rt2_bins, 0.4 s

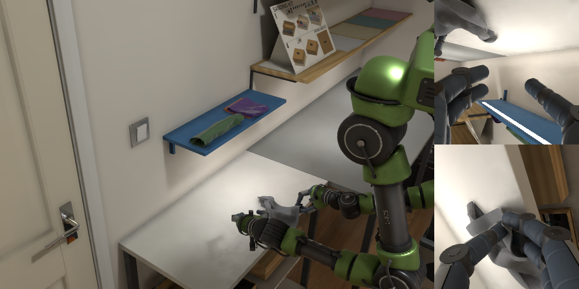R 422 -175 46, 68 -3 -74, -71 24 -66, 0, tips 0 -5 147, 12 4 147, -12 5 148. L 457 111 153, 52 -73 -44, 81 59 -3, 40, tips 0 29 146, 12 -28 147, -12 -28 147. Camera -189 1071 1093, 55 -67 -50, -76 -64 1

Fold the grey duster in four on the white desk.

0 135 134 152 133 129 117 255 128 128 128 128 128 128 128 128 128 128 128 128 128 128 128 176 128 128 128 128 128 128 128 128 128
